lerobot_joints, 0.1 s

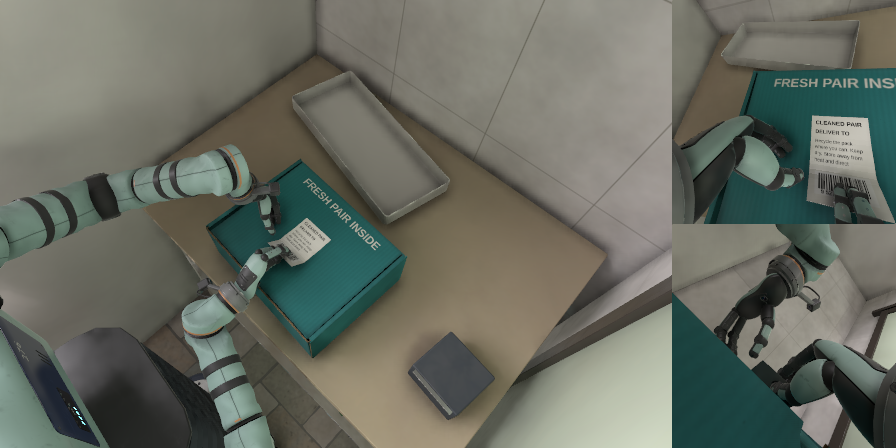R joints 33 11 -65 96 -42 -88 112, 485 38 147, 88 1 -47, 47 1 88, 0, tips 13 34 103, 17 42 105, 4 43 104. L joints 48 28 -29 98 88 -130 145, 511 101 149, -15 -53 -84, -65 -59 48, 26, tips 13 -21 105, 18 -58 105, 3 -60 106. Torso joints 283. Base. Camera 292 -330 990, 33 36 -87, 75 -66 1
{"right_j1.pos": 33.5, "right_j2.pos": 10.6, "right_j3.pos": -65.2, "right_j4.pos": 95.7, "right_j5.pos": -42.2, "right_j6.pos": -88.1, "right_j7.pos": 112.3, "right_grip.pos": 0, "right_thumb_x.pos": 12.5, "right_thumb_y.pos": 34.3, "right_thumb_z.pos": 103.4, "right_index_x.pos": 16.9, "right_index_y.pos": 41.9, "right_index_z.pos": 105.0, "right_middle_x.pos": 4.2, "right_middle_y.pos": 43.4, "right_middle_z.pos": 104.5, "left_j1.pos": 48.4, "left_j2.pos": 28.0, "left_j3.pos": -29.4, "left_j4.pos": 98.4, "left_j5.pos": 87.6, "left_j6.pos": -130.0, "left_j7.pos": 145.0, "left_grip.pos": 32, "left_thumb_x.pos": 12.7, "left_thumb_y.pos": -20.6, "left_thumb_z.pos": 104.8, "left_index_x.pos": 17.8, "left_index_y.pos": -57.7, "left_index_z.pos": 105.0, "left_middle_x.pos": 3.2, "left_middle_y.pos": -59.9, "left_middle_z.pos": 106.0, "t1.pos": 283.3, "forward.pos": 0.0, "left.pos": 0.0, "turn_left.pos": 0.0}

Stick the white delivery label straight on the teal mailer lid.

{"right_j1.pos": 33.5, "right_j2.pos": 10.7, "right_j3.pos": -65.1, "right_j4.pos": 95.9, "right_j5.pos": -42.2, "right_j6.pos": -88.1, "right_j7.pos": 112.3, "right_grip.pos": 0, "right_thumb_x.pos": 14.7, "right_thumb_y.pos": 46.5, "right_thumb_z.pos": 98.4, "right_index_x.pos": 16.7, "right_index_y.pos": 32.4, "right_index_z.pos": 100.6, "right_middle_x.pos": 3.4, "right_middle_y.pos": 39.5, "right_middle_z.pos": 102.3, "left_j1.pos": 51.4, "left_j2.pos": 27.3, "left_j3.pos": -30.0, "left_j4.pos": 96.5, "left_j5.pos": 89.1, "left_j6.pos": -130.8, "left_j7.pos": 146.4, "left_grip.pos": 39, "left_thumb_x.pos": 12.2, "left_thumb_y.pos": -20.6, "left_thumb_z.pos": 104.8, "left_index_x.pos": 17.7, "left_index_y.pos": -57.7, "left_index_z.pos": 104.9, "left_middle_x.pos": 2.3, "left_middle_y.pos": -71.1, "left_middle_z.pos": 108.1, "t1.pos": 283.2, "forward.pos": 0.1, "left.pos": 0.1, "turn_left.pos": 0.0}
